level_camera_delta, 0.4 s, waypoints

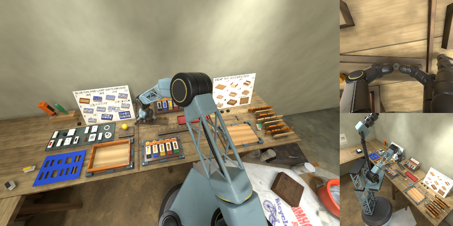R -191 843 559, -3 100 0, -100 -3 4, 12, tips 0 -19 157, 30 110 169, 0 16 160, -30 109 169. Base. Head 35 52. Camera 863, 0 79 61, 100 0 0

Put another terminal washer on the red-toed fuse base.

R502471497500499501488t500503499i500492505m500494497r500491505 B500500500 E499500
